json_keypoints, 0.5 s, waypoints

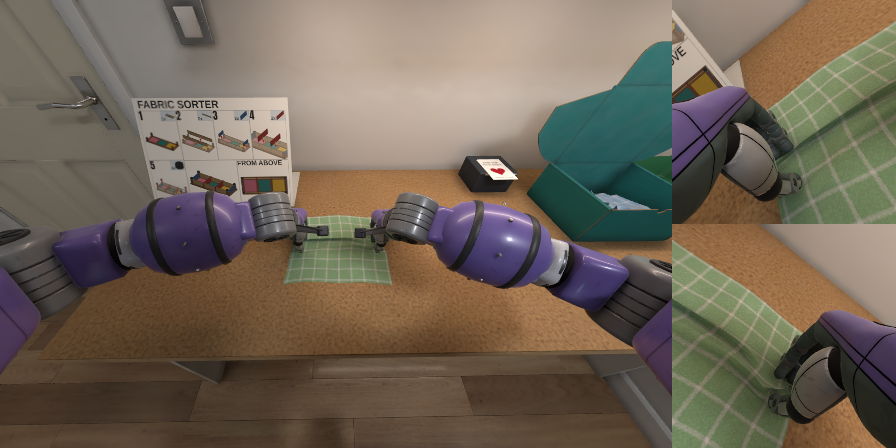R 550 -105 14, 1 1 -100, 100 1 1, 18, tips 15 33 124, 21 64 125, 4 66 125, -13 63 121. L 554 90 15, 1 0 -100, -100 -1 -1, 24, tips 15 -28 124, 21 -67 126, 4 -67 126, -12 -67 122. Base. Head 0 46. Camera 185 0 463, 70 0 -72, 0 -100 0
{"right": {"points": [548.6, -105.8, 134.5, 531.0, -105.3, 14.3, 568.6, -104.8, 14.6], "thumb": [15.0, 32.5, 123.5], "index": [21.0, 64.0, 124.7], "middle": [4.1, 66.3, 124.5], "ring": [-12.7, 63.0, 121.3]}, "left": {"points": [552.1, 89.7, 135.2, 531.8, 89.4, 15.0, 575.7, 89.8, 15.6], "thumb": [15.1, -28.3, 124.4], "index": [21.2, -67.1, 125.6], "middle": [3.8, -67.4, 125.6], "ring": [-12.5, -67.0, 121.8]}, "base": [0.0, 0.0, 0.000], "head": [0.000, 0.801]}

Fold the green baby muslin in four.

{"right": {"points": [547.2, -106.2, 131.7, 535.8, -105.7, 11.6, 560.9, -105.4, 11.8], "thumb": [16.0, 40.6, 121.5], "index": [21.0, 60.6, 123.7], "middle": [4.2, 62.0, 124.4], "ring": [-12.6, 60.6, 121.3]}, "left": {"points": [549.6, 89.8, 132.2, 540.0, 89.8, 12.1, 561.7, 90.0, 12.3], "thumb": [15.8, -42.2, 120.2], "index": [20.3, -57.8, 123.1], "middle": [3.8, -61.7, 123.4], "ring": [-12.5, -60.3, 121.8]}, "base": [0.1, 0.0, 0.000], "head": [0.000, 0.804]}
